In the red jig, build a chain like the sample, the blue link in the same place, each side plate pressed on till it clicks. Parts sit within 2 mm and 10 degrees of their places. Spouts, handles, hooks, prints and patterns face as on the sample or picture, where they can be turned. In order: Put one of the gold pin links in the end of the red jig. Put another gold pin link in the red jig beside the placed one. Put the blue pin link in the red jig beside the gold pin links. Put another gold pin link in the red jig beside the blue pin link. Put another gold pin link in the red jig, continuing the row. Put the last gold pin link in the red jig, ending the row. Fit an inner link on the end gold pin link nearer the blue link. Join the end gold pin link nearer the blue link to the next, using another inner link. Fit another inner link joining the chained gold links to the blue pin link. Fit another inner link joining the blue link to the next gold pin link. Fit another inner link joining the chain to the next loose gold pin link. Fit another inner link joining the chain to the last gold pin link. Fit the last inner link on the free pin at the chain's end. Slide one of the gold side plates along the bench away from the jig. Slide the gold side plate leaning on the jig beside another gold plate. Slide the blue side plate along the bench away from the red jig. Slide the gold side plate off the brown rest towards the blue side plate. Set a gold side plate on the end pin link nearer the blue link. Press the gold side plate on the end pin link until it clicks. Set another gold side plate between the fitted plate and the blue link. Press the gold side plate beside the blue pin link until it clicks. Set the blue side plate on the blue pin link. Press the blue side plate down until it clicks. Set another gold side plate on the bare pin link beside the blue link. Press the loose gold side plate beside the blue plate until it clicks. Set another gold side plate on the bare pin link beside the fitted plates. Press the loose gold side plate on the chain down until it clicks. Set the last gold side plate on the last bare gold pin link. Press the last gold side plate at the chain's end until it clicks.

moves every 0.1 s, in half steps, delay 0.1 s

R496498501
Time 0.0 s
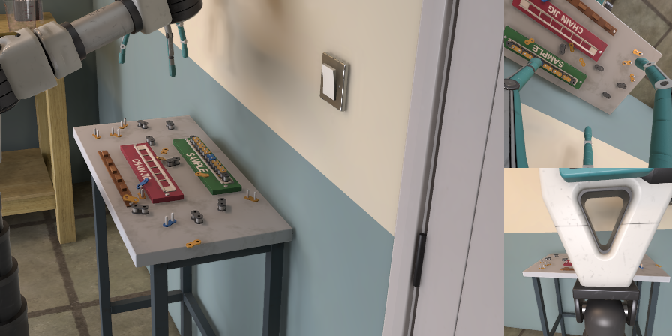C523 R444630712500600500459500591175t500404700i583548700m417548700e461569622

B499503500
B496511500
B492523500
B488536500
B485547500
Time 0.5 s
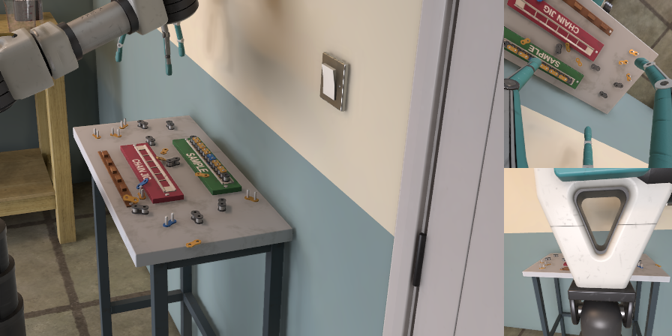C523 R439630716499600501459499591175t500404700i583548700m417548700e454570630

B483555500
B481559500
B479562500
B478563500
B479562500
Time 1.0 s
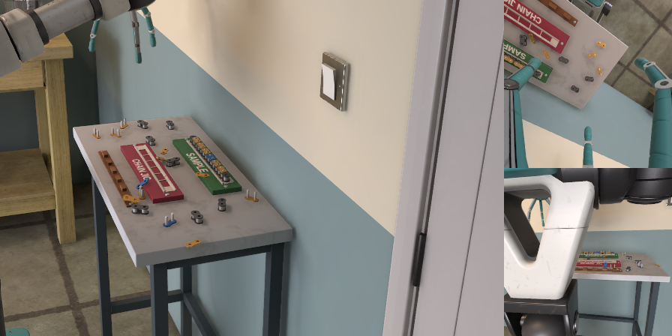C523 R416630743500600500459500591175t500404700i583548700m417548700e431569654

R500498496 B480558500
B482553500
B485546500
B488537501
B491526501
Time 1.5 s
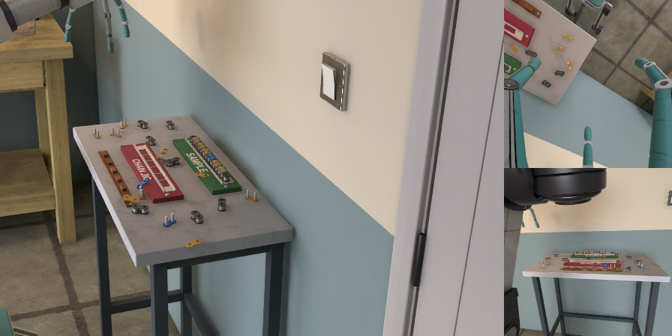C523 R398630762500600500459500591175t500404700i583548700m417548700e416569670

B495514500
hold
hold
hold
hold
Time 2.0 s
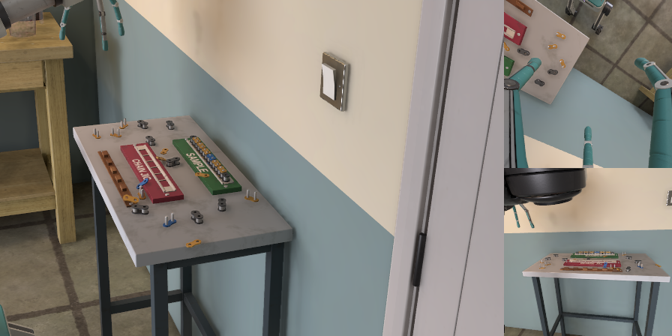C523 R395630765500600500459500591175t500404700i583548700m417548700e412570674

hold
hold
hold
hold
hold
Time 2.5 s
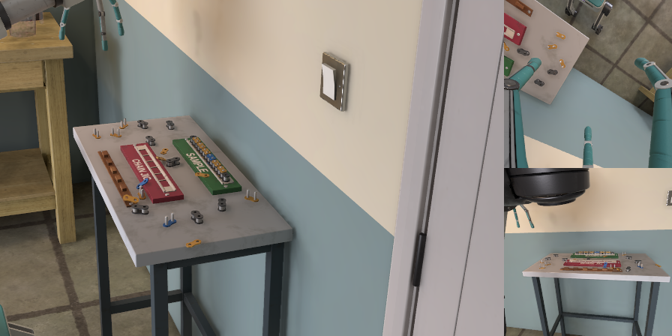C523 R394630765500600500459500591175t500404700i583548700m417548700e411570676

hold
R499500498t500505500i495497500m505497500
R501502497500498500500t500511500i491495500m509495500
R508510493500496500500t500512500i490494500m510494500
R513520490500494500500t500511500i491495500m509495500
R518534486500492500500t500511500i490495500m510495500
R523544482500490500500t500511500i491495500m509495500
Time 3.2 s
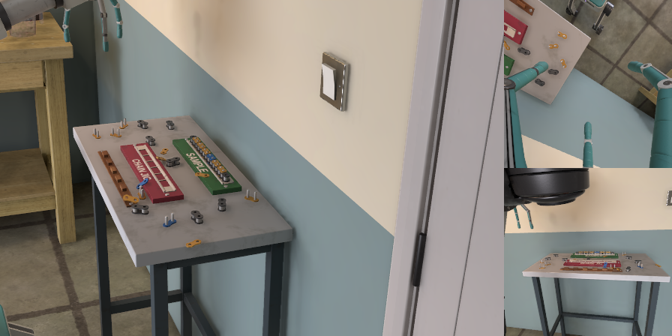C523 R396631764500600500457500590152t500418700i571541700m429541700e412571674

R528554478500488500500t500511500i491494500m509494500
R533560474500488500500t500511500i491494500m509494500
R534570471499486498500t500511500i490494500m510494500
R536574472499484498500t500511500i490495500m510495500e525540471
R536580472500484500500t500511500i490495500m510495500e525544466
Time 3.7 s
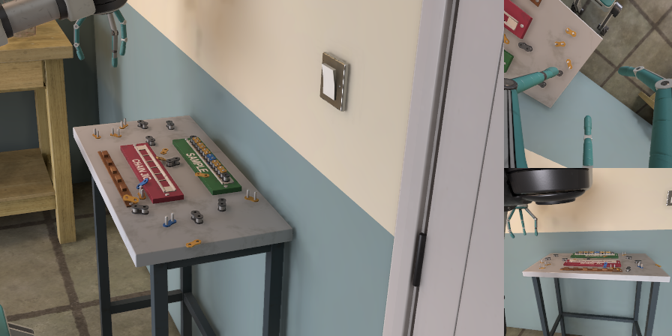C523 R403645759500600500449500586112t500438700i555531700m445531700e418580668

R536580472500484500500t500511500i490494500m510494500e523544467
R533582474500484500500t500511500i490494500m510494500
R529580475499484498500t500512500i490494500m510494500
R524578480500486500500t500512500i490494500m510494500
R523576482500486500500t500512500i490494500m510494500
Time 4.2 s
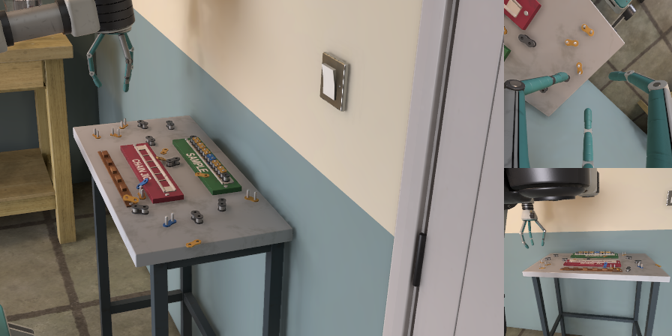C523 R410660754500600500440500580079t500455700i540523700m460523700e422587663

R518572486500488500500t500512500i489494500m511494500
R511568491499488498500t500513500i489494500m511494500
R505554496t500513500i489494500m511494500e503524497
R500540500499494498500t500513500i489494500m511494500
R498522501t500506500i490494500m510494500
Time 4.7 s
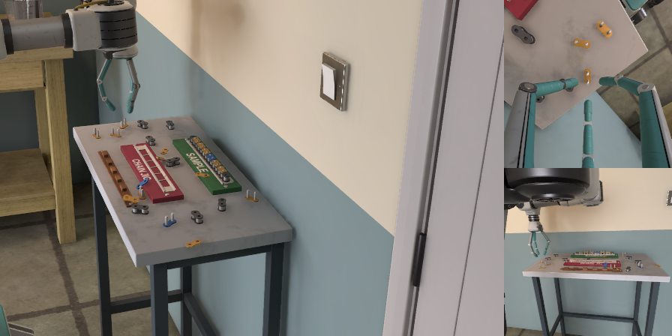C523 R414676751500600500433500574036t500478700i522513700m478513700e424596660

R498508501t500504500i495497500m505497500
Rt500503499i497498499m503498499
Rt500501500i499499500m501499500
hold
Rt500499500
hold
hold
R494496502
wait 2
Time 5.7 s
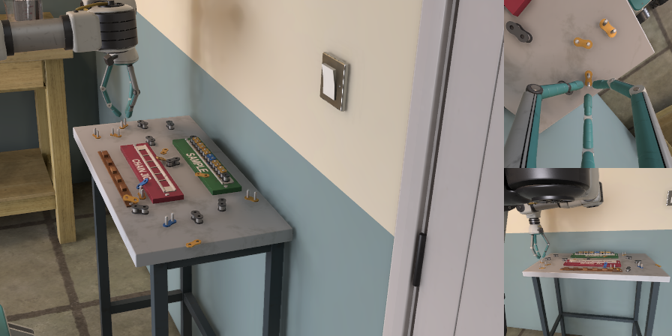C523 R414678751500600499432501573019t500484699i514508700m486508700e424597660

hold
R496498501
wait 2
R498508501503500501500i498499499m502499499
R500518500t500505498i493496497m507496497
R500526500t500502500i498499500m502499500
R500524500t500502499i497498499m503498499
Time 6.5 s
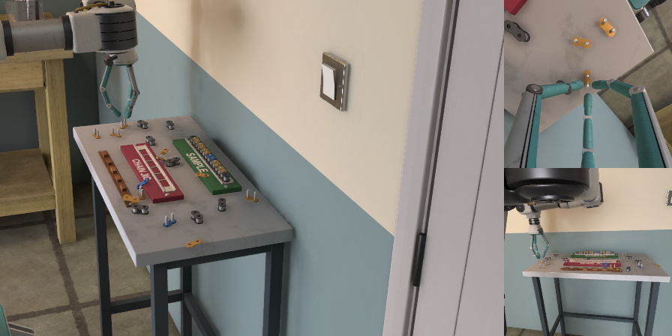C523 R414680751500600500432499573011t500487698i510505698m490506698e424598660

R498518501t500507498i491495497m509495497
R496512501t500500501i499500500m501500500
R496506501t500502500i496498499m504498499
Rt500496502i507504503m493504503
R498500501t500498501i505503502m495503502
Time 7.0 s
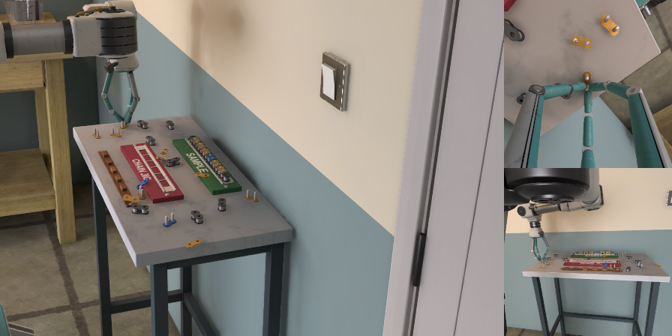C523 R414683751500600501432499573005t500489699i506504698m494504698e424600660

hold
hold
Rt500505500i496497500m504497500
hold
Rt500506500i495497500m505497500
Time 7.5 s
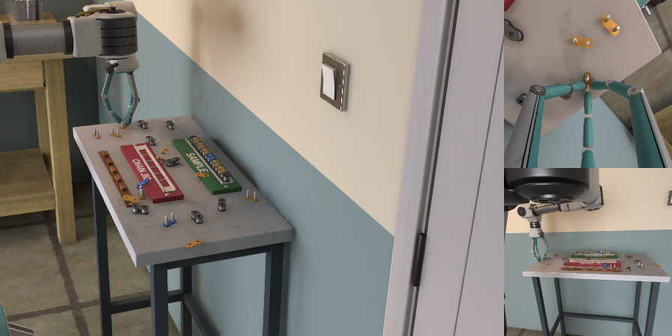C523 R414684751500600501432499573007t500490700i509505700m491505700e424600660

Rt500506500i495498500m505498500
Rt500502500i499500500m501500500
Rt500504498i494496497m506496497
R498492501
R498480501500498500500
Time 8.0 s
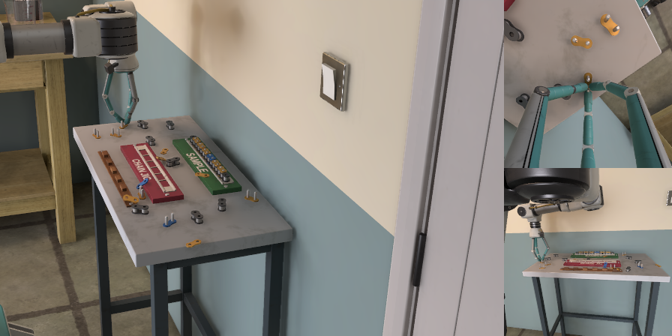C523 R414683751500600501432499573003t500493700i507504700m493504700e424600660

R502464488500496500500i495497498m505497498
R508452471500490500500
R520450442500486500500
R530454415500482500500e522474411
R538464392500478500500e523478392
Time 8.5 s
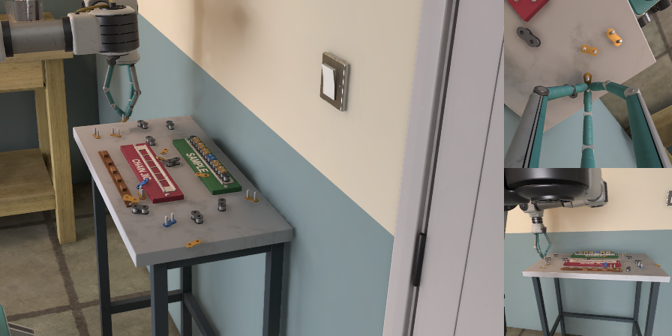C523 R417675743500600501427499568003t500493699i507504700m493504699e427596651

R543472377498476501500e520484378
R547480371497476499500e514492374
R547486369498476501500e507496372
R546490367498476501500e499496369
R546494367498474501500
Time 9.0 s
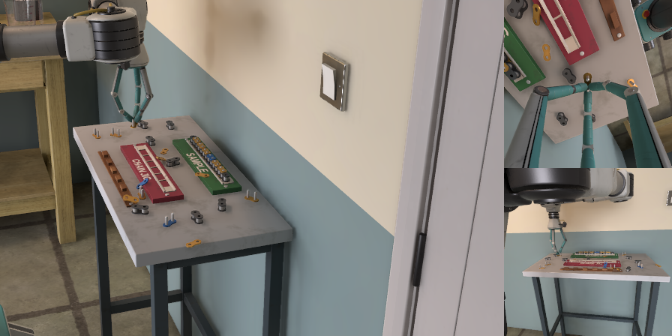C523 R428671717499600501416499555003t500493699i507504700m493504699e430593624

R546494367499474498500
R547498369499474498500
R548498368500476500500
R548500368498476501500e466506382
R548502368498476501500e459506383
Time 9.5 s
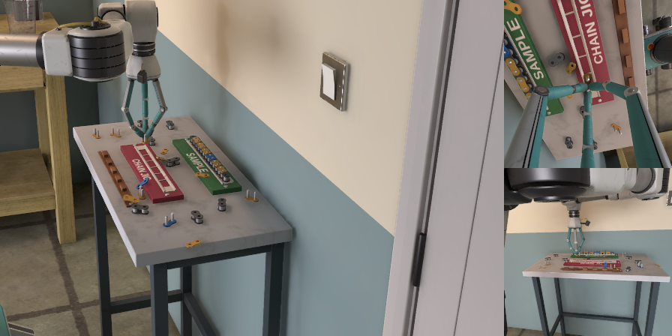C523 R438671689499600501408499539003t500493699i507504700m493504699e425595597

R547504369497474499500e455504393
R545504372497476499500
R544508374497476499500
R540514385500478500500
R534520402500480500500
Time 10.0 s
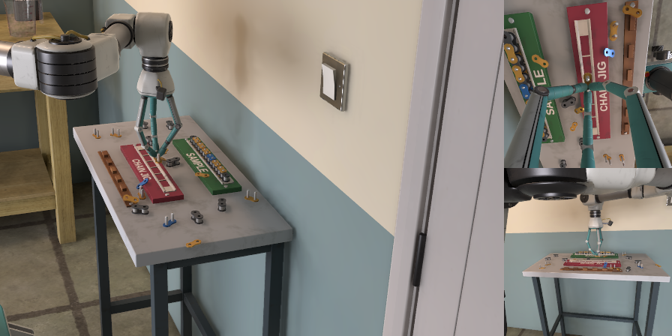C523 R448673662499600500402499522002t500493699i507504700m493504699e415596576

R525522429499486498500
R513526458497490499500i494498498m506498498
R505522481
hold
R499504498
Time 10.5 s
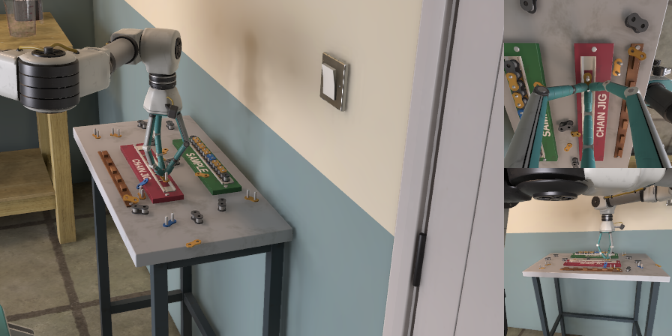C523 R452678652499600500401499514002t500493699i507504700m493504700e411599570

hold
hold
hold
R495502504494506496500
R493504505489512494500
R494508507487510494500
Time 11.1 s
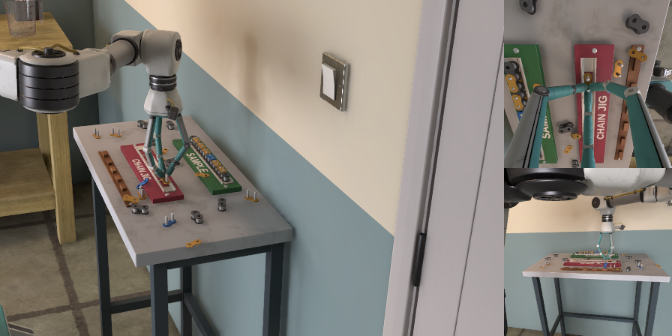C523 R452679652500600498401501516002t500493699i507504700m493504700e412599571

R495508504
R497506503
R496502501500502500500
R498500501507500501500
R499500498515500505500
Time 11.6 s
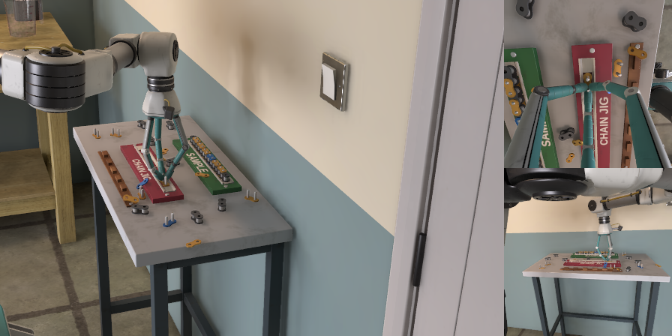C523 R452680652502600494402503520002t500493699i507504700m493504700e413599573

R500500496
hold
hold
hold
Rt500502500i497498499m502498499
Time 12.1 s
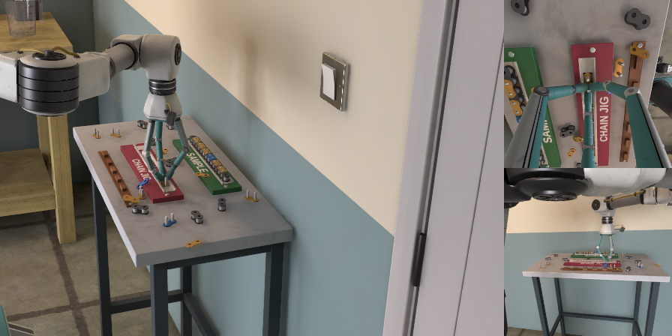C523 R452681652500600500402500520002t500493699i507504700m494504699e411600570

R496496501t500499500i500499500m500500501
Ri501501500m499501500
Rt500498500i502501500m499501500
Rt500498500i502502500m498501499
R498494501t500497500i502502500m498501500
R497486499501500497500t500494500i505503500m495503500
R495476498502502495500m495503500
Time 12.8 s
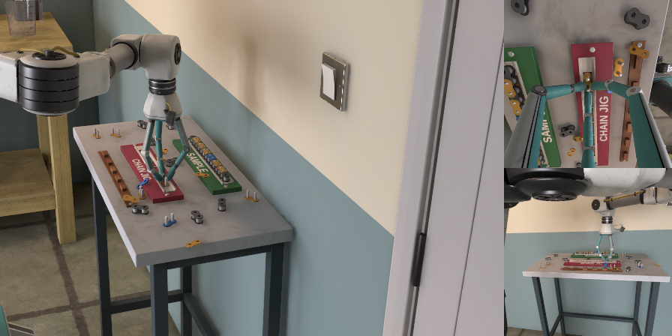C523 R452680652500600500402500520010t500489700i510506700m491506700e411600570

R484464491504502490500
R473458481505502485500t500499500
R454464467507502480500
R440478453508504477500
R437496450510504477500
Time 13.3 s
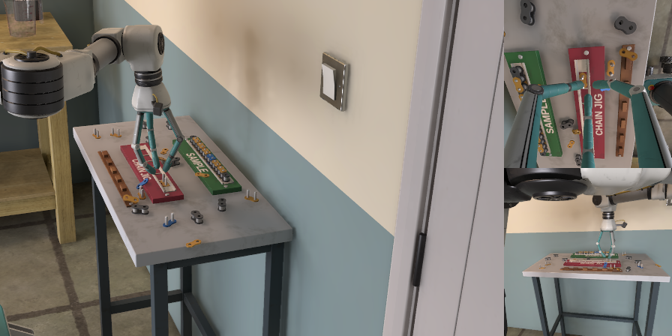C523 R447674647511599504403510522019t500484700i514508700m486508700e402599560

R443510456510504481500
R461520473507502486500
R478522487503502492500
R490516497
hold
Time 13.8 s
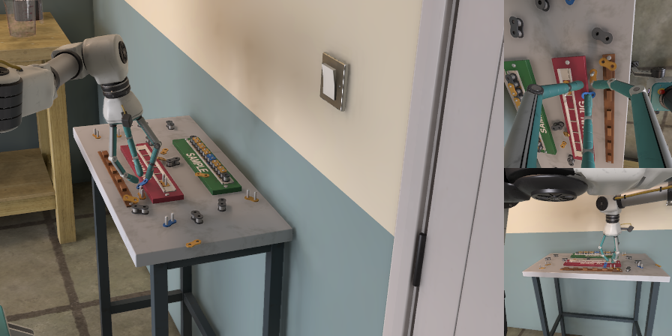C523 R440676641521597509405518524019t500484700i514508700m486508700e392601551

hold
hold
R496508501500498500500t500502500i498499500m502498500
R496516501t500504498i495497498m505497498
R496524500t500502500i498499500m502499500
R497524499
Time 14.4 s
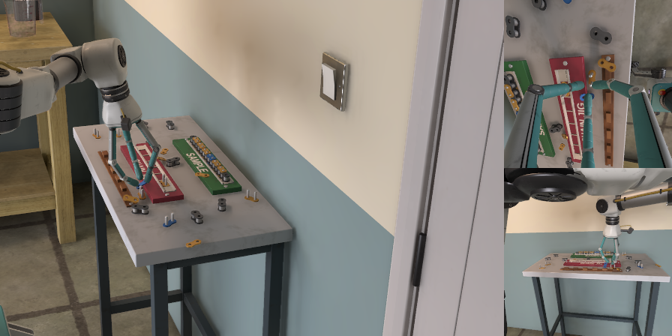C523 R440679641521597509405518524015t500486699i512507699m488507699e391601550

R497520499
R498514501
hold
hold
hold
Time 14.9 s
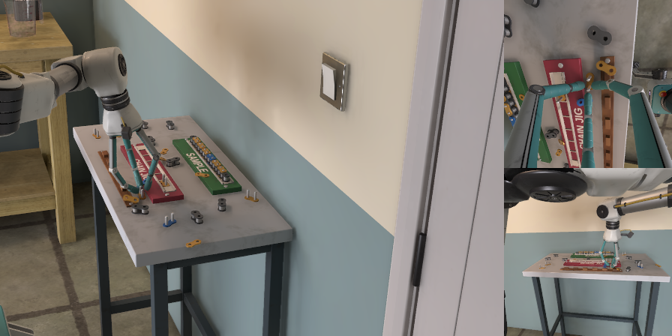C523 R440683641521597509405518524014t500487700i512507700m488507700e391602550

hold
Rt500505500i495497500m504497500
hold
Rt500506500i495497500m504497500
Rt500505500i495497500m505498500
Rt500502500i499499500m501500500
Rt500504498i494496497m506497497
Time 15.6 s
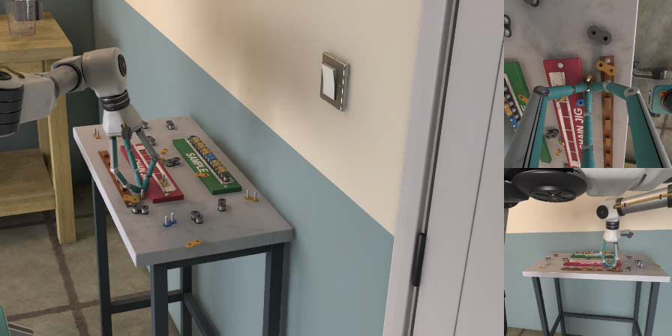C523 R440683641521597509405518524004t500493700i507504701m492504700e391602550

R496492501
R496482501
R500466504498498501500i494498498
R502450510499496503500
R511442528498494505500
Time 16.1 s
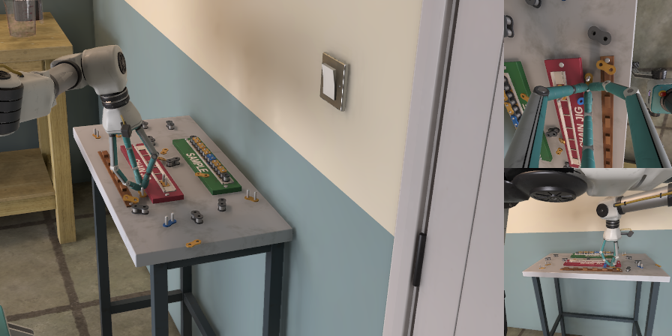C523 R440681641521597508404518523003t500493699i506503700m492504699e391602550

R520444550497494508500e552478544
R529456572495492509500
R537476586495492509500
R534498584495492509500
R528518569496494506500
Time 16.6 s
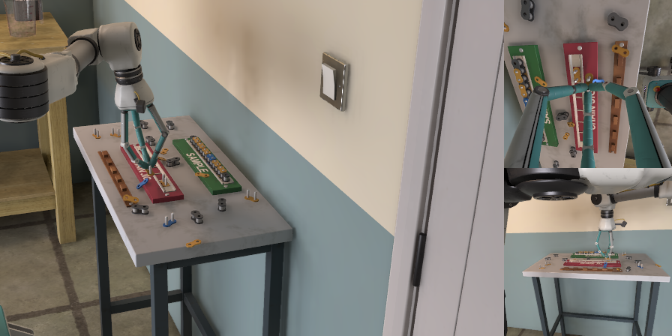C523 R445672653515599507402513518003t500493699i506504700m492504699e406598564

R517528547
R508530525501498502500
R501524508
hold
hold
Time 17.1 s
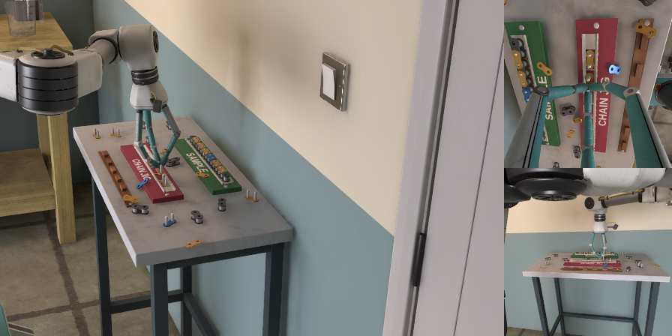C523 R448677661511599506402510515003t500493699i506504700m492504699e411600570

hold
hold
R497502503492500497500
R497506503486500493500
R496508506487500494500
R495508504
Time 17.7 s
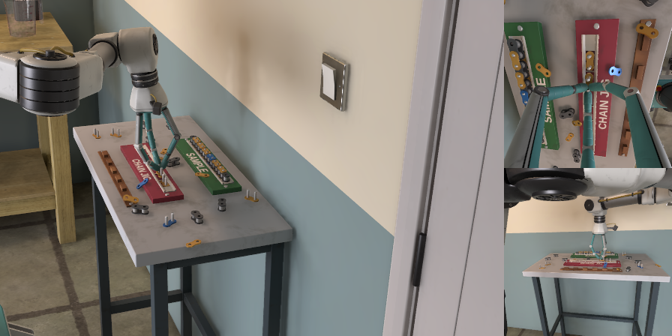C523 R449678661514599502402513515003t500493699i506504700m492504699e413600572

hold
R496502501
R498502501505500502500
R499502498512500504500
R500500496512500504500
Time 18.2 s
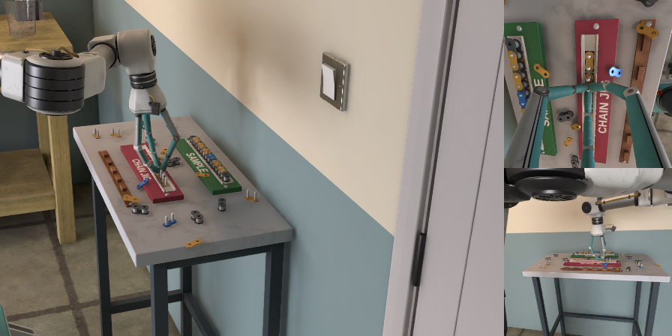C523 R448680661514599501402513515003t500493699i506504700m492504699e412601572

hold
R498498501503500501500
hold
hold
hold
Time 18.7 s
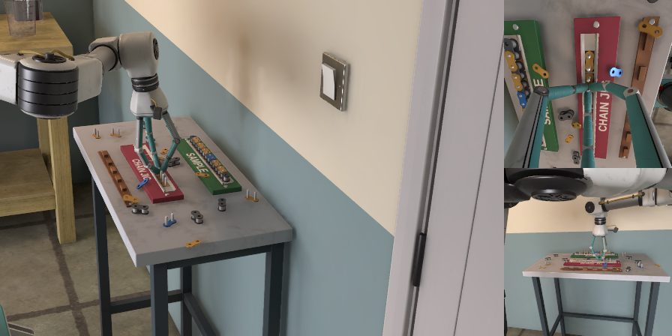C523 R449680661512599506402511515003t500493699i506504700m492504699e411601570

Rt500501499i497499498m502498499
R498496501t500501500i500500501m501500500
Rt500499500i501500500m499501500
Rt500498500i501501500m499501500
Rt500497500i502501500m498501500
R496496501t500497500i503502500m497501500
R497486499500504500500t500494500i506503500m495503500
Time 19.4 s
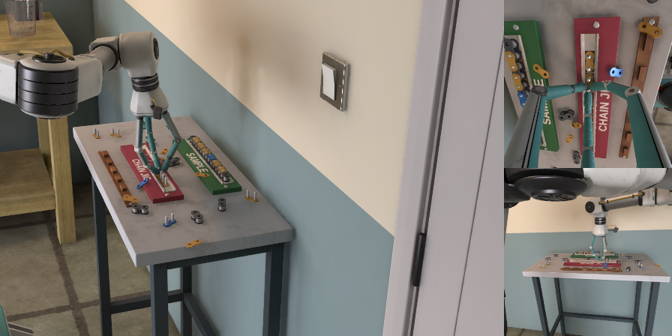C523 R449680660512599506402511515009t500490699i509506700m489506700e411601570

R498474494501506502500m497502500
R503462480501514504500t500496500
R507458458500522504500
R515460431500532506500
R521468407499538507500
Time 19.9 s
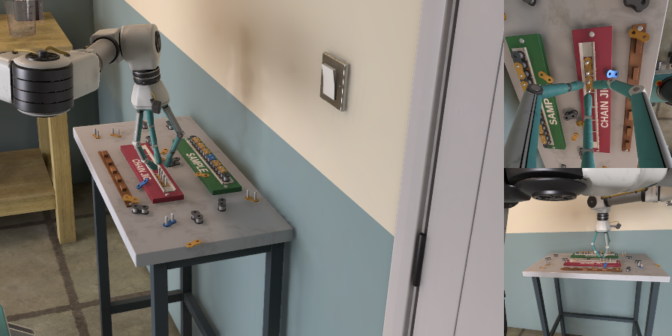C523 R450674654510599505404509527019t500484699i514508700m486508700e408599566

R525478391499542509500
R526486382499544509500
R527494379499546509500
R527498379499548509500
R526504382497546508500
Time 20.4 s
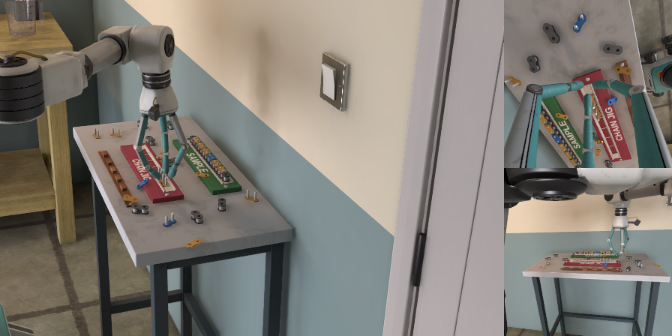C523 R456671630505600503417503556019t500484699i514508700m486508700e397599555

R524510389497544508500
R522518405496538506500
R517524424496532506500
R511528452497522503500
R503528475498514501500
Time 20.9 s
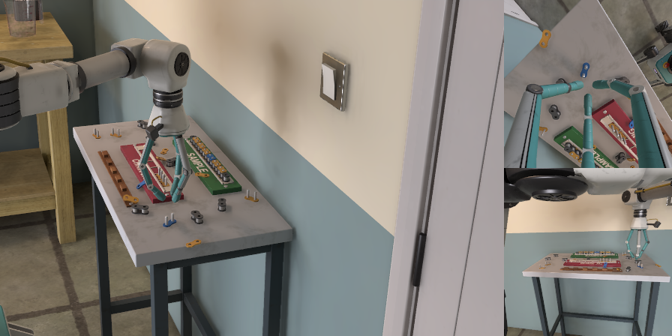C523 R460675611500600500435500576019t500484699i514508700m486508700e391600550

R499518492
hold
hold
hold
R498492501500504500500
R498488501500508500500
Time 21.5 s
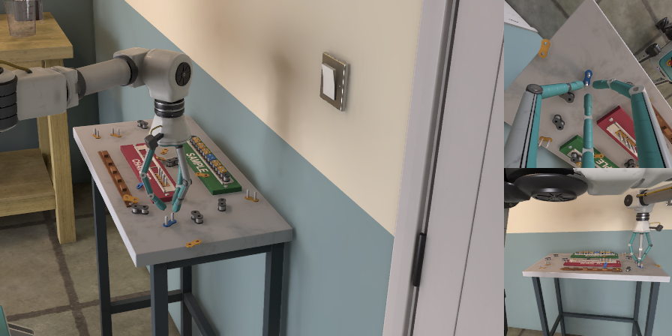C523 R460678610500600500437500578019t500484699i514508700m486508700e390600550

R500486500500516500500
R502490499500522500500
R502496499500526500500e505496502
R502504499500528500500
R500506500500524500500
